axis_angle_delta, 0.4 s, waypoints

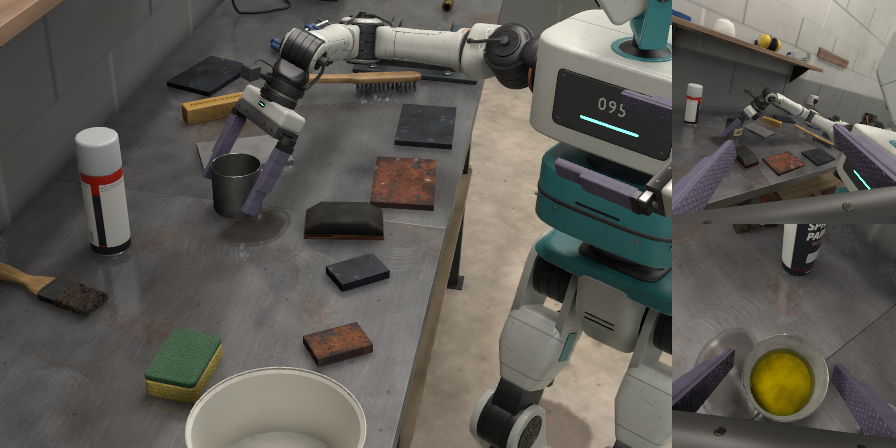R 518 -472 1012, 54 -14 -83, -25 -97 0, 128. L 389 100 1267, -14 -99 -7, -91 10 41, 128. Camera 1451 605 1838, -63 -57 -53, -67 74 1

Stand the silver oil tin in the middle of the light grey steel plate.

right position: 0.0 0.0 0.0; gripper: 7.6
